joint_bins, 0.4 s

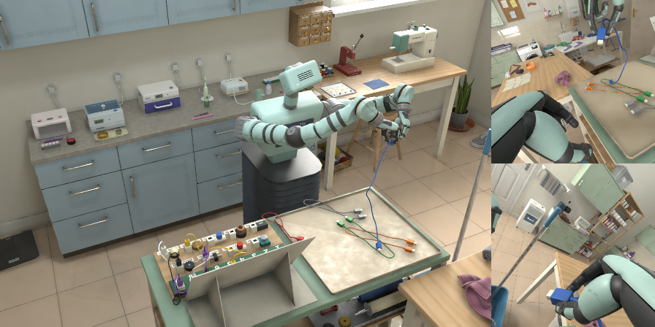R joints 117 9 -33 46 97 -91 34, 566 190 332, 4 20 -98, 57 80 19, 6, tips 14 26 105, 13 52 105, 6 38 53. L joints 14 86 35 118 131 -93 73, 425 331 244, 0 -50 -87, -100 0 0, 16, tips 12 -20 105, 13 -59 105, 5 -37 62. Torso joints 185. Base. Camera 1851 -971 1320, -77 32 -55, 40 92 -2

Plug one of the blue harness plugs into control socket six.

126 131 129 132 129 127 129 0 128 128 128 128 128 128 128 128 128 131 131 124 129 127 131 129 50 128 128 128 128 128 128 128 128 128 128 131 120 126
